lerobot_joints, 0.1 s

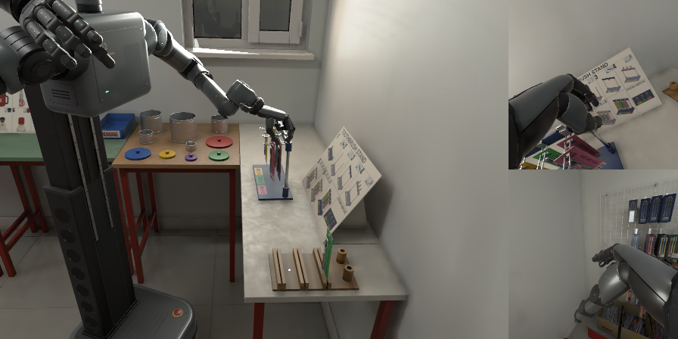R joints -31 66 80 144 -116 82 -96, 393 -375 672, 75 11 -65, 45 -80 39, 96, tips 17 -13 122, 29 106 123, 6 107 125, -18 107 121. L joints -6 63 -29 125 -4 -59 88, 522 308 284, 30 -4 -95, -88 -40 -26, 21, tips 16 -28 123, 25 -66 125, 6 -65 125, -13 -40 66. Torso joints 869. Base. Camera 794 -819 772, -28 84 -47, 94 33 3
{"right_j1.pos": -31.3, "right_j2.pos": 65.8, "right_j3.pos": 80.2, "right_j4.pos": 143.8, "right_j5.pos": -116.5, "right_j6.pos": 81.9, "right_j7.pos": -96.5, "right_grip.pos": 100, "right_thumb_x.pos": 16.8, "right_thumb_y.pos": -12.7, "right_thumb_z.pos": 121.9, "right_index_x.pos": 29.1, "right_index_y.pos": 106.0, "right_index_z.pos": 123.5, "right_middle_x.pos": 5.6, "right_middle_y.pos": 107.0, "right_middle_z.pos": 124.6, "right_ring_x.pos": -18.0, "right_ring_y.pos": 106.8, "right_ring_z.pos": 121.1, "left_j1.pos": -5.6, "left_j2.pos": 62.6, "left_j3.pos": -28.6, "left_j4.pos": 124.7, "left_j5.pos": -4.0, "left_j6.pos": -58.9, "left_j7.pos": 88.3, "left_grip.pos": 22, "left_thumb_x.pos": 16.5, "left_thumb_y.pos": -28.1, "left_thumb_z.pos": 123.3, "left_index_x.pos": 25.2, "left_index_y.pos": -65.5, "left_index_z.pos": 124.9, "left_middle_x.pos": 5.6, "left_middle_y.pos": -65.2, "left_middle_z.pos": 124.5, "left_ring_x.pos": -13.1, "left_ring_y.pos": -40.4, "left_ring_z.pos": 66.4, "t1.pos": 868.8, "forward.pos": 0.0, "left.pos": 0.0, "turn_left.pos": 0.0}

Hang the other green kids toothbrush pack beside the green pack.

{"right_j1.pos": -31.3, "right_j2.pos": 65.8, "right_j3.pos": 80.1, "right_j4.pos": 143.7, "right_j5.pos": -116.5, "right_j6.pos": 81.8, "right_j7.pos": -96.5, "right_grip.pos": 100, "right_thumb_x.pos": 16.8, "right_thumb_y.pos": -12.7, "right_thumb_z.pos": 121.9, "right_index_x.pos": 29.1, "right_index_y.pos": 105.9, "right_index_z.pos": 123.5, "right_middle_x.pos": 5.6, "right_middle_y.pos": 107.0, "right_middle_z.pos": 124.6, "right_ring_x.pos": -18.0, "right_ring_y.pos": 106.8, "right_ring_z.pos": 121.1, "left_j1.pos": 4.9, "left_j2.pos": 55.0, "left_j3.pos": -36.1, "left_j4.pos": 119.9, "left_j5.pos": -6.4, "left_j6.pos": -64.3, "left_j7.pos": 86.8, "left_grip.pos": 22, "left_thumb_x.pos": 16.5, "left_thumb_y.pos": -27.8, "left_thumb_z.pos": 123.4, "left_index_x.pos": 25.5, "left_index_y.pos": -65.8, "left_index_z.pos": 124.9, "left_middle_x.pos": 5.6, "left_middle_y.pos": -65.1, "left_middle_z.pos": 124.6, "left_ring_x.pos": -13.2, "left_ring_y.pos": -40.4, "left_ring_z.pos": 66.5, "t1.pos": 868.4, "forward.pos": 0.0, "left.pos": 0.0, "turn_left.pos": 0.0}
